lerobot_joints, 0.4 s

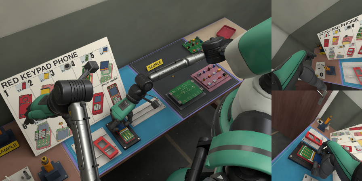R joints 42 39 -66 98 64 -40 -12, 447 -16 19, 1 15 -99, 50 85 14, 17, tips 17 25 106, 17 69 108, 6 45 64, -10 42 58, -21 41 53. L joints 73 54 -46 110 60 -93 43, 521 224 349, 0 0 -100, -100 0 0, 96, tips 15 12 123, 21 -106 124, 4 -106 125, -13 -107 122, -28 -104 102. Torso joints 311. Base. Camera 164 511 956, 25 -60 -76, -91 -41 2
{"right_j1.pos": 42.3, "right_j2.pos": 39.4, "right_j3.pos": -65.8, "right_j4.pos": 98.3, "right_j5.pos": 63.8, "right_j6.pos": -40.2, "right_j7.pos": -12.4, "right_grip.pos": 17, "right_thumb_x.pos": 16.8, "right_thumb_y.pos": 24.9, "right_thumb_z.pos": 106.4, "right_index_x.pos": 17.2, "right_index_y.pos": 68.5, "right_index_z.pos": 107.8, "right_middle_x.pos": 6.4, "right_middle_y.pos": 44.5, "right_middle_z.pos": 64.4, "right_ring_x.pos": -10.2, "right_ring_y.pos": 41.7, "right_ring_z.pos": 57.8, "right_little_x.pos": -21.4, "right_little_y.pos": 41.1, "right_little_z.pos": 52.5, "left_j1.pos": 73.1, "left_j2.pos": 53.9, "left_j3.pos": -46.1, "left_j4.pos": 110.3, "left_j5.pos": 59.7, "left_j6.pos": -93.3, "left_j7.pos": 42.9, "left_grip.pos": 100, "left_thumb_x.pos": 15.1, "left_thumb_y.pos": 12.0, "left_thumb_z.pos": 123.1, "left_index_x.pos": 21.1, "left_index_y.pos": -105.7, "left_index_z.pos": 124.2, "left_middle_x.pos": 4.0, "left_middle_y.pos": -106.2, "left_middle_z.pos": 125.3, "left_ring_x.pos": -12.5, "left_ring_y.pos": -106.9, "left_ring_z.pos": 121.6, "left_little_x.pos": -28.1, "left_little_y.pos": -104.4, "left_little_z.pos": 102.2, "t1.pos": 311.5, "forward.pos": 0.0, "left.pos": 0.0, "turn_left.pos": 0.0}

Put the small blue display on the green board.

{"right_j1.pos": 45.0, "right_j2.pos": 37.1, "right_j3.pos": -67.1, "right_j4.pos": 97.2, "right_j5.pos": 60.7, "right_j6.pos": -47.1, "right_j7.pos": -8.5, "right_grip.pos": 1, "right_thumb_x.pos": 17.0, "right_thumb_y.pos": 28.1, "right_thumb_z.pos": 105.1, "right_index_x.pos": 17.1, "right_index_y.pos": 64.1, "right_index_z.pos": 106.4, "right_middle_x.pos": 6.4, "right_middle_y.pos": 44.1, "right_middle_z.pos": 64.6, "right_ring_x.pos": -10.5, "right_ring_y.pos": 42.0, "right_ring_z.pos": 57.5, "right_little_x.pos": -21.0, "right_little_y.pos": 40.7, "right_little_z.pos": 53.1, "left_j1.pos": 73.1, "left_j2.pos": 53.8, "left_j3.pos": -46.1, "left_j4.pos": 110.4, "left_j5.pos": 59.6, "left_j6.pos": -93.4, "left_j7.pos": 43.0, "left_grip.pos": 100, "left_thumb_x.pos": 15.1, "left_thumb_y.pos": 12.0, "left_thumb_z.pos": 123.1, "left_index_x.pos": 21.1, "left_index_y.pos": -105.7, "left_index_z.pos": 124.2, "left_middle_x.pos": 4.0, "left_middle_y.pos": -106.2, "left_middle_z.pos": 125.3, "left_ring_x.pos": -12.5, "left_ring_y.pos": -106.9, "left_ring_z.pos": 121.6, "left_little_x.pos": -28.1, "left_little_y.pos": -104.4, "left_little_z.pos": 102.2, "t1.pos": 311.5, "forward.pos": 0.0, "left.pos": 0.2, "turn_left.pos": 0.0}
